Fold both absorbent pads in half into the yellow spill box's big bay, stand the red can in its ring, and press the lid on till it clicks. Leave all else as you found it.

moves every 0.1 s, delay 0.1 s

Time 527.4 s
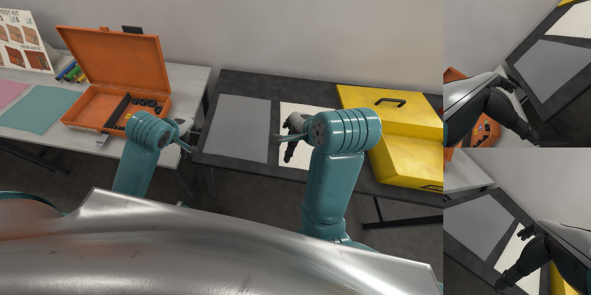C560 R550599313500600500520500598096t515488623i521606624m504606625e560606246 L474615322500600500479500402096t515512623i521394624m504394625e433610253 E512560

hold
E489496
E465486
E435474
E417467
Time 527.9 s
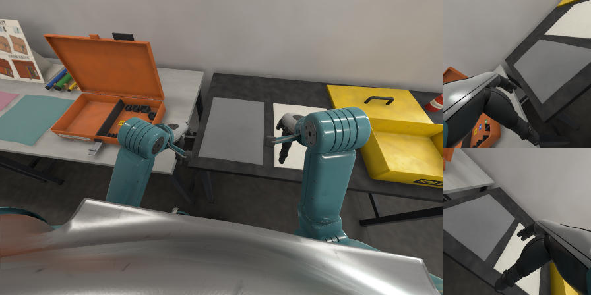C558 R543599316500600500513500599096t515488623i521606624m504606625e558607250 L467616319500600500487500401096t515512623i521394624m504394625e432610247 E508558

E420468
E445478
hold
hold
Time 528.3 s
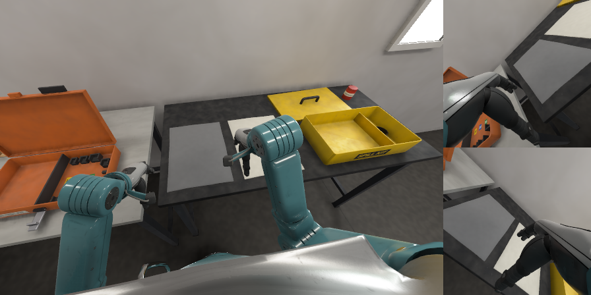C551 R516602322500600500482500598096t515488623i521606624m504606625e550609265 L442618303500600500518500402096t515512623i521394624m504394625e431613223 E490551

hold
hold
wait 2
R497503506t500502501i500498501m500498500e506499506 L500501508t500498501i500502501m500502500e492498507
R494507514t500507501i500493501m500492500e512497513 L501503517t500493501i500507501m500508500e487497516
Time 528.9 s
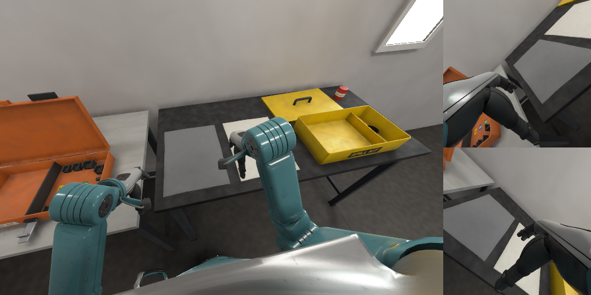C550 R514602323500600500480500598096t515488623i521606624m504606625e549609266 L441618302500600500520500402096t515512623i521394624m504394625e431613221 E489550

R489513526t500509501i500490501m500494500e517494521 L501505531t500493501i500508501m500501500e489496526
R484518535t500510503i500493502m500495501e520490528 L501507542t500489503i500507502m500505501e488493535
R481522541t500502500i500499500m500498500e521486533 L501508549t500498500i500501500m500502500e492491539
R481523543t500503500i500498500m500495500e518483534 L501508552t500496500i500504500m500504500e493488541
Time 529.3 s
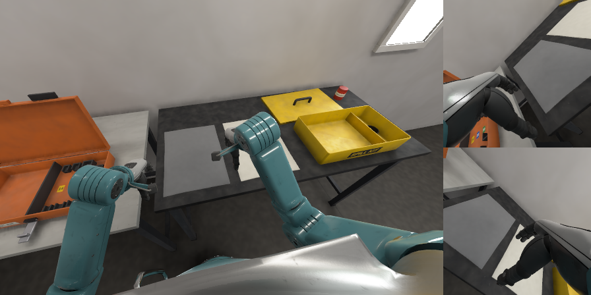C550 R510607332501600500480500598087t515497625i521597626m504600625e556607274 L441620313500600500520500402090t515505625i521402626m504398626e426611232 E489550

R481523544501499501500t500501499i500499499m500496499e513480534 L502508553t500501499i500501499m500504500e494486541
R480522544i500498499m500496499e509477534 L502508553i500502499m500504500e493482540
R480522544t500512501i500493501m500496500e502475532 L502509553t500501499m500504500e494480540
R481523544t500500499i500499500m500499500e490479525 L502509552t500496501i500504501m500501500e494476540
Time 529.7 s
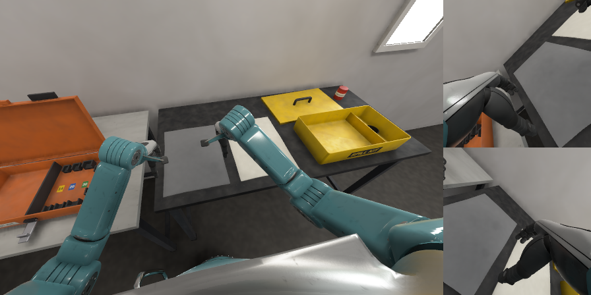C550 R501617351501600500479501598081t515499625i521595626m504595625e561598289 L442624335500600499520499402084t515502625i521405626m504403626e423605249 E489550

R481524542t500498500e480483517 L502510550t500480501i500513501m500506500e496474538
R482524538t500494499 L501511547501499499500t500499500i500501500m500500499e501475534
R486526529 L500517535t500493500i500505500m500504500e507483524
R491528518 L501522523t500509498i500492499m500498500
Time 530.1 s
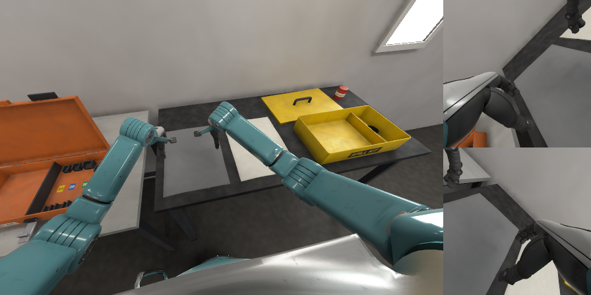C551 R495625366501600499479501598078t515501625i521593626m504594625e554590298 L442628354500600499520499402068t515493626i521413626m504407626e422594266 E489550

R495524508 L502521511
R497517502 L501516503
R499509500 L501509499
L500504499
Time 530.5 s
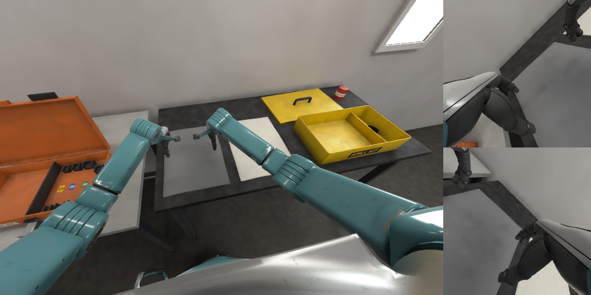C550 R491636373500600500479500598080t515499624i521594626m504594625e549589298 L442636363500600499521499402078t515499624i521406625m504406625e425592270 E489550

hold
hold
R499505500 L500506500
R499512501 L500512501
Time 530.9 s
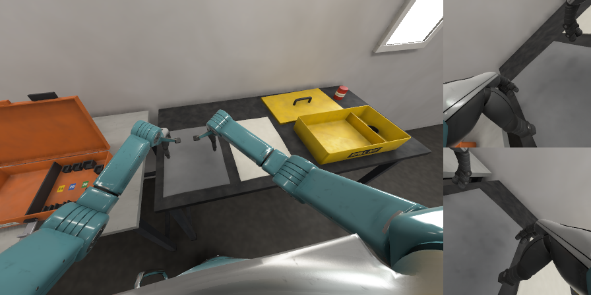C550 R491637373500600500479500598080t515499624i521594626m504594625e549589298 L442637363500600500521500402079t515500624i521406625m504406625e425592269 E489550

R500520501 L501520501
R500525501 L500524502
R500527501 L500527501
R500526501 L500525501
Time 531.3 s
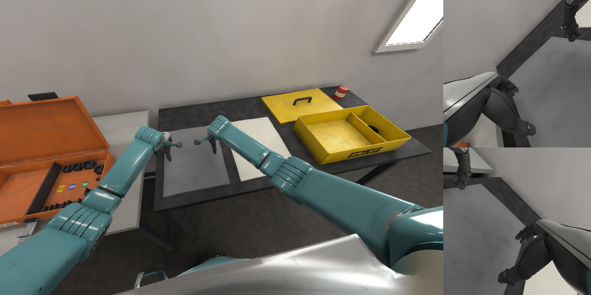C550 R491643374500600500479500598080t515499624i521594626m504594625e547590297 L442643363501600500521499402080t515500624i521406625m504406625e427593269 E489550

R500521501 L500521501
R500516501 L500516501
R499511501 L500511500
R500508500 L500507500
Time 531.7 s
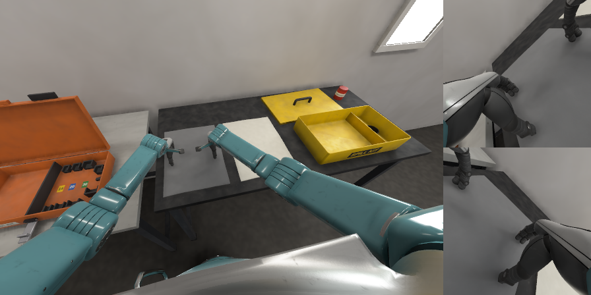C550 R491654374500600500479500598080t515499624i521594626m504594625e543589297 L442654364500600500521500402080t515500624i521406625m504406625e430593270 E489550

L500506500
Ri500501500m500501501
Rt500501501
Rm500502501 L499505499499500500500
Rt501502501
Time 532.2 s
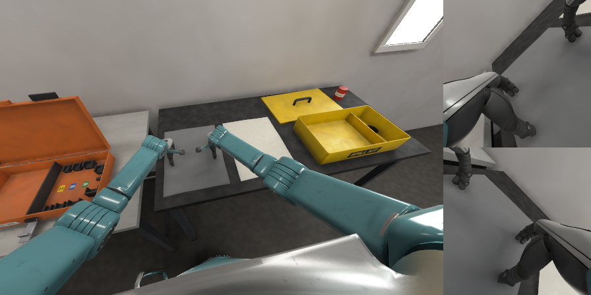C550 R491655375500600501479499598080t515498624i521593626m504593625e542589297 L442655364500600501521501402080t515501624i521407625m504407625e431593271 E489550

Ri500502499 Lt500499501i500499500m500498500
Rt501502500i500499499m501498500 Lt500495501i500502500m500503500
R501505500t501503500i500496500m500495500 Lt500493500i500505500m500505500
R501504500i500494500 L499504500t500495500
Rt500505500i500493500m500495500 Lt501500500i500505500m500505500
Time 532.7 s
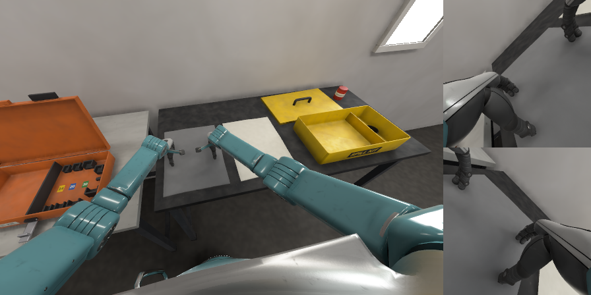C550 R491655375500600501479499598080t515499625i521593625m504593625e542589297 L442655364500600501521501402079t515501624i521407625m504407625e431593271 E489550

Rm500495500 Lt500501500i500506500m500505500
Rt500506500i500494500 L500504498i500506500m500505500
Rt500507500i500493500 Li500506500m500505500
Li500506500m500505500
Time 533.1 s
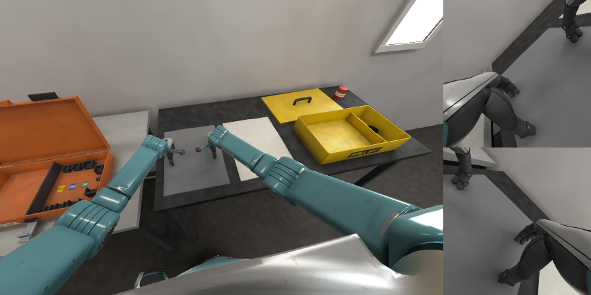C550 R491654375500600501479499598075t515499624i521587625m504591625e543589297 L442654364500600501521501402075t515501624i521413625m504410625e431593270 E489550

Rt500507500i500494500m501495500 Li500506500m500505500
Rt500508500i500494500m501500500 Li500506500m500505500
Rt500503500 Lm500505500
Ri500495500 Li500505500m500505500
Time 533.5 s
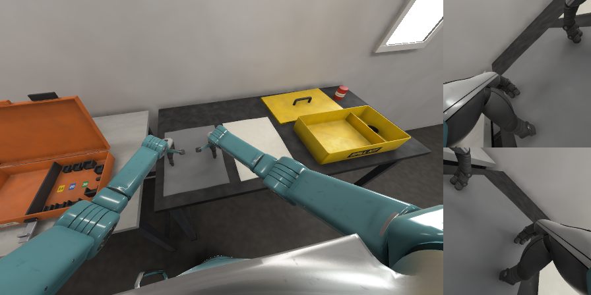C550 R491655375500600501479499598068t515503624i521580625m504592625e543589297 L442654364500600501521501402071t514501624i521417625m504413625e431593270 E489550

Ri500495500 Li500505500m500505500
Li500505500
Ri500495500 Li500505500m500505500
Li500505500
Lm500505500
Ri500495500 Li500505500
Lm500505500
Rt500507501i500498500m500498501 Li500505500
Rt501521500i500489498m500494500 Li500505500m500505500
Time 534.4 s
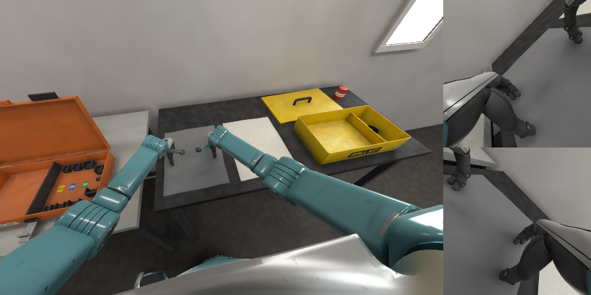C550 R491654375500600501479499598067t515502624i521578626m504592625e543589297 L442654364500600501521501402066t514501624i521421625m504419625e431593270 E489550

Rt502535497i500480496m500489500 Li500505500m500505500
R501504498t503539493i500477494m500487498 Li500505500
R501504499t503536491i499481494m500485498 Li500506500m500505500
Rt502525491i499484495m500484497 Li500506500m500505500
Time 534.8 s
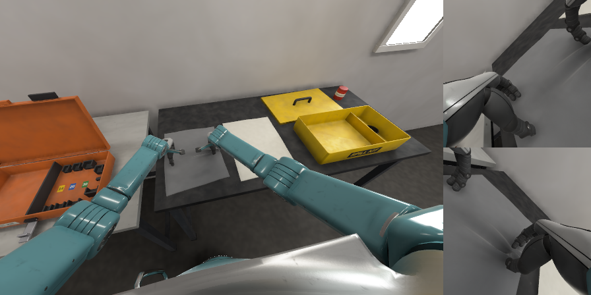C550 R491655374500600501479499598023t517533621i521559622m504582624e543589297 L442654365500600501521501402063t514501624i521424626m504421625e431593270 E489550

Rt501516494i499485496m500486498 Li500506500m500505500
Rt501515495i500484496m500489499 Li500503500m500506500
Rt502517493i500483494m500492499 Li500502499
Rt502520492i500481494m500493500 Lm500506499
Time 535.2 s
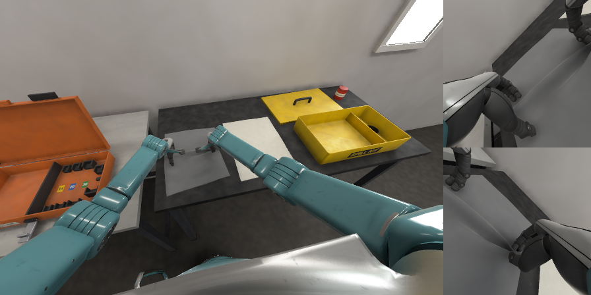C550 R491655375499600501479499598009t517538620i520556622m504567622e543589297 L442654365500600501521501402062t514501624i521425626m504424626e431593270 E489550

Rt502522490i498480492m500494499 Lt501492501i500507499m501503499
R501502498i496480492m500495499 L499503497t501478501i500515497m501507498
R501500498t501524489i492481492m500494499 L499500496t502465498i500522494m501511497
R502496498i493480491 L500496497t503462495i499523493m500512497
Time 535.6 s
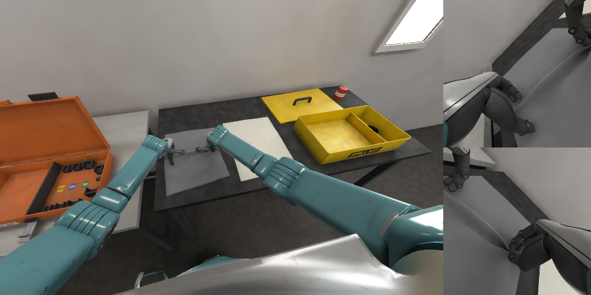C550 R491654375499600501479499598004t518538621i526553624m504562622e543589297 L442654364500600501521501402054t515497625i521430625m504426625e431593270 E489550

R503491498t503525489i496478490m500494499 L500490499t503466492i499519494m500514497
R502483498t504527488i498476489m500494498 L500483499t502476491i499517495m500515497
R501477499 L500477498t501483493i499516496m500514498
R500472500t504528487i497475489m501493498 L499473499t502481492i499517494m500511498
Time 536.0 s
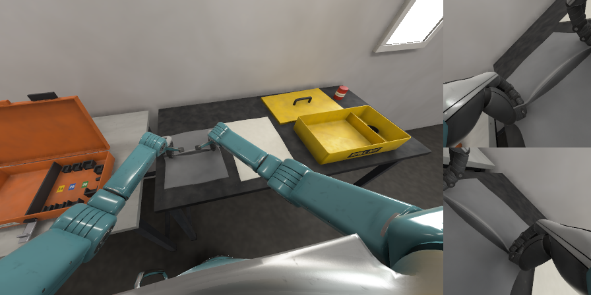C551 R491649373500600501479499598003t514538622i521553625m504559623e545590296 L443649363500600500521500402004t516466622i520450621m504445621e429593269 E489550

R500471500t505529486i498475488 L499471500t502478491i498519493m500508499
R500475500t505530486i498475488m501493498 L500475500t502476490i496520492m500508499
R500482500t505531485i497475487m500493497 L500482500t502474489i496521491m501508499
R501490500t505532485 L500490500t503471488i497521489m501508498
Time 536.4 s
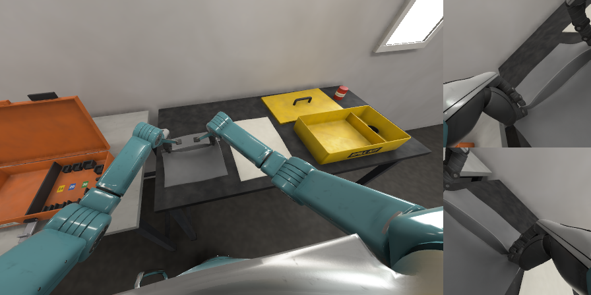C550 R491639373500600501479499598003t515537623i521551626m505558623e548590297 L443639363500600500521500402000t516468623i521453624m504453621e427593269 E489550

Ri497474487m500493497 Lt503468486i497521488m501509497
Lt503466486m500509497
Rt505533484m500492497
Rm500492497
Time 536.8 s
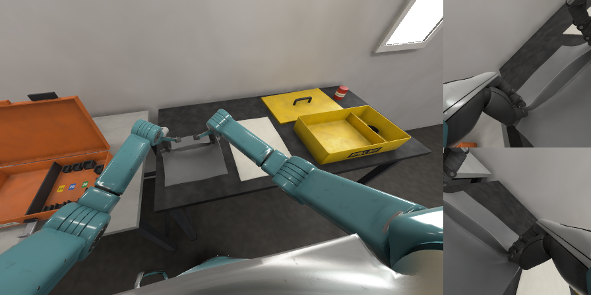C550 R492636373500600500479500598002t515536624i521550626m504557623e549589298 L443636363500600500521500402000t516470624i521455624m505457623e426592269 E489550

Lt504465485
Ri496474486m501492496
hold
hold
Rt505534483
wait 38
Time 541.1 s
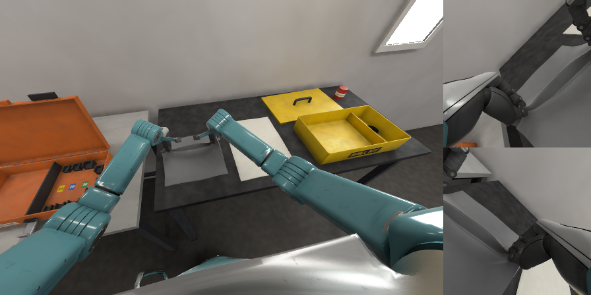C550 R491637373500600500479500598002t515536624i522550626m505557624e549589298 L443636363500600500521500402000t516469624i521455624m504458623e426592269 E489550

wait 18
R500494500 L499495500
R500487500e504496505 L499487500
R500476501 L500476500
R500467500 L501467500e492492506
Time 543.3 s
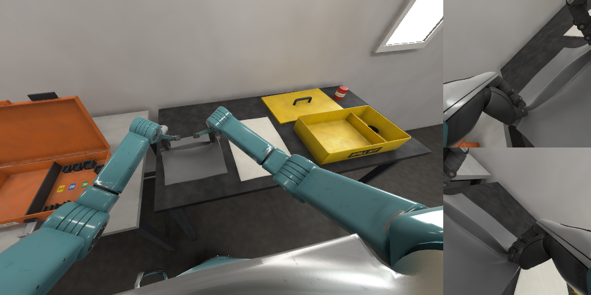C550 R492633373500600500479500598002t515536624i522550626m505557624e550589298 L442633363500600500521500402000t516469624i521455624m504458623e426592269 E489550

R501458500 L501458499
R502453499500499500500 L502452499500499500500e490484511
R505450497500497500500 L505451497500497500500e490481513
R509452493499496500500 L509452494499496500500e494481514
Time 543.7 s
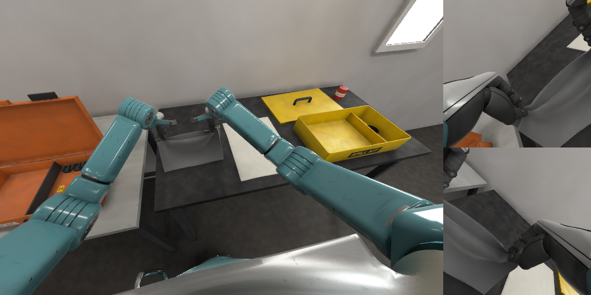C550 R492615373499600501478499598002t515536624i522550626m505557624e551585302 L443615363500600501522501402000t516469624i521455624m504458623e422588273 E489550

R514453491499494499500e518485512 L514453490499495500500e495479515
R518455489500493499500e524483513 L518455488499493500500e493474516
R522460486500493500500e526487509 L522460485500493500500e495474515
R526468483499494500500 L526467482500494500500e497475514
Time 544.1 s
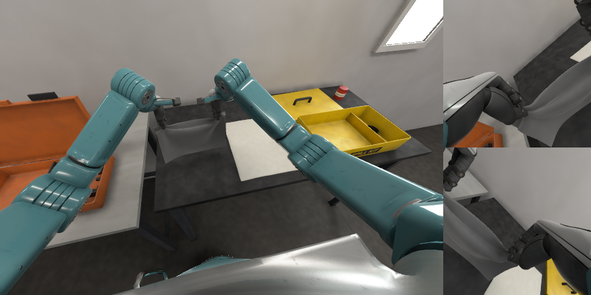C550 R498595369500600501470499595002t515536624i522550626m505557624e558579307 L449595358500600500531500405000t516469624i521455624m504458623e419578279 E489550

R532477480499495500500m500492496 L532477478499496500500e499476513
R537486478 L538486474499497500500e501478512
R541494476 L543493471e505480511
R544499475 L545498470e510481512
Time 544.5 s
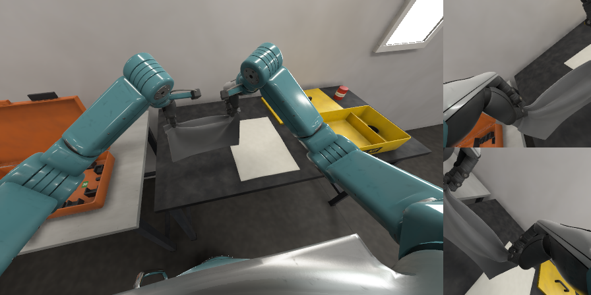C550 R512586360500600501465499594002t515536624i522550626m505556624e570579306 L464586348500600501536501407000t515469624i521455624m504457623e419569284 E489550

R545501475 L546500469e514480512
R545501475 L547501468e519478513
R545501474 L547500468e523476513
R545501474 L546500468e527475513
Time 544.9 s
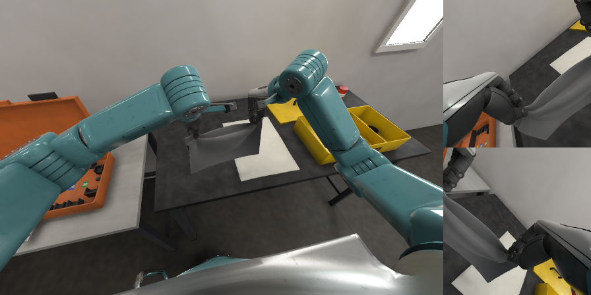C551 R528586351500600501465499594002t515536624i522550626m505556624e587583299 L481587337500600501536501407000t515469624i521455624m504458623e424560289 E489550

R545501475e547494471 L546499469e532473512
R544501475e551486468 L545500470e535472509
R540500477e545485466 L541500472e534473506
R534500480 L534500476e531477503
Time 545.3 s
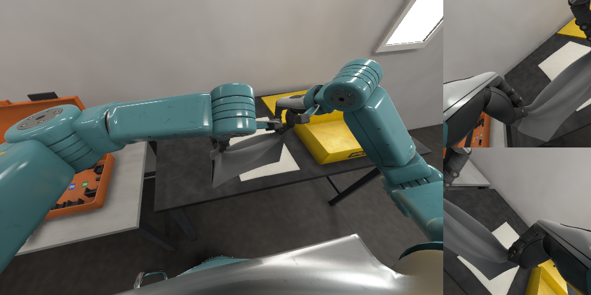C551 R549586339500600501465499594002t515536624i522550626m505556624e606581286 L502586322500600501536501407000t515469624i521455624m504458623e437549294 E489550

R524501486 L524499483e524481501
R515501492 L516500489e516484500
R507500497 L507500495e508489500
R503500499
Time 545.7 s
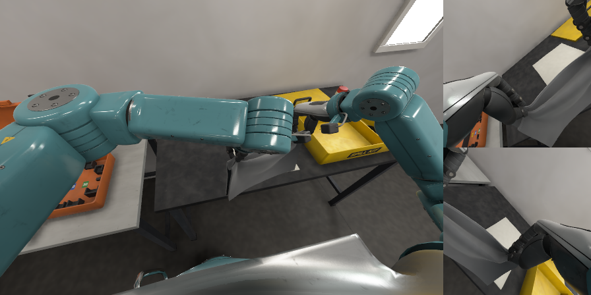C550 R558587334500600501465499594002t515536624i522550626m505556624e617578275 L512587316500600500536500407000t515469624i521455624m504458623e447541295 E489550

hold
hold
R500500500
B500499500
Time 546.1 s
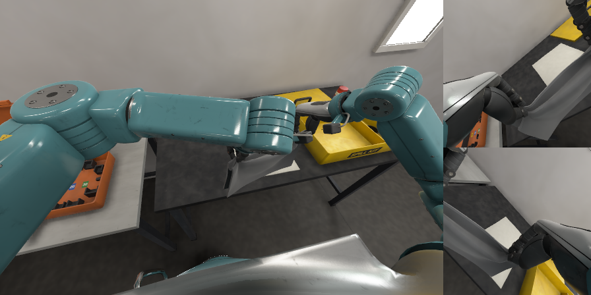C550 R559587334500600500465500593002t515536624i522550626m505556624e617577275 L512587316500600500536500407000t515469624i521455624m504458623e448540295 E489550

L500500500 B502495499
B505487498
B508479496
B510470495
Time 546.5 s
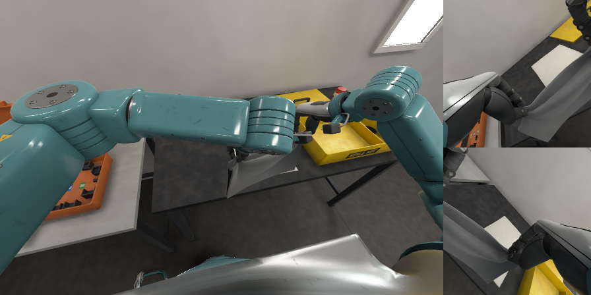C550 R559586334500600500465500594002t515536624i522550626m505556624e618577275 L512587316500600500536500407000t515469624i521455624m504458623e449540295 E489550

B512463494
B515457493
B517451491
B519446490
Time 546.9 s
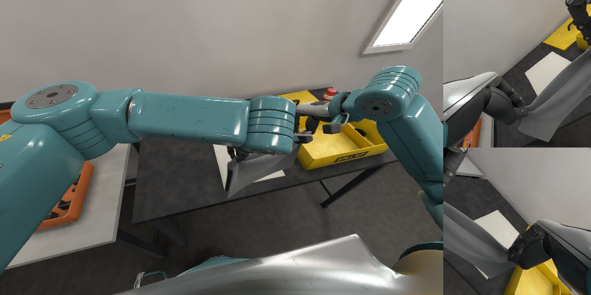C550 R559587334500600500465500594002t515536624i522550626m505556624e615577274 L512587316500600500536500407000t515469624i521455624m504458623e445540293 E489550

B520441490
B522438489
B522436489
B522435489
